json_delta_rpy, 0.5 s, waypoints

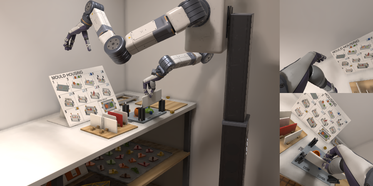R 386 -172 141, 1 -8 -100, 97 -25 3, 0, tips 16 41 124, 24 55 125, 7 55 125, -10 43 56, -22 42 51. L 671 100 427, 0 0 -100, -100 5 0, 96, tips 15 12 123, 21 -106 124, 4 -106 125, -13 -107 122, -28 -104 102. Base. Camera -284 1721 666, 35 -90 -25, -93 -36 0

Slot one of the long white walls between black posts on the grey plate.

{"right": {"position": {"x": -0.6, "y": -2.6, "z": -9.3}, "rotation": {"roll": 2.1, "pitch": -0.7, "yaw": 0.0}, "thumb": {"thumb_x": 3.5, "thumb_y": 22.0, "thumb_z": -9.9}, "index": {"index_x": -3.3, "index_y": -10.9, "index_z": -4.6}, "middle": {"middle_x": -1.2, "middle_y": -10.5, "middle_z": -5.5}, "ring": {"ring_x": -0.1, "ring_y": 0.2, "ring_z": -0.2}, "little": {"little_x": 0.4, "little_y": 0.1, "little_z": 0.1}}, "left": {"position": {"x": 0.0, "y": 0.4, "z": 0.0}}, "base": {"forward": -0.1, "left": -0.1, "turn_left": 0.0}}
